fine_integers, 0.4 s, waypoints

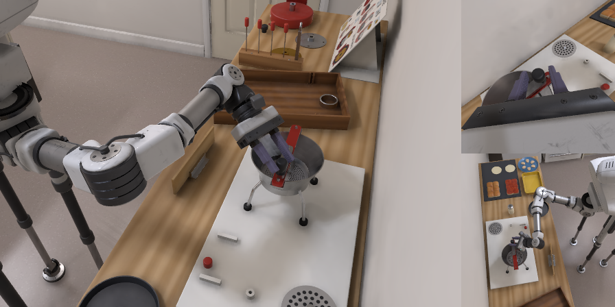R 813 158 1035, 73 -41 -54, -49 -87 1, 41. Base. Camera 914 -488 1671, -24 69 -69, 94 33 0
81273,15801,103493,24778,-6396,13477,4147,0,0,0

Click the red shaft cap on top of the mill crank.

79568,16481,104906,24800,-6557,13407,4947,-9,23,0
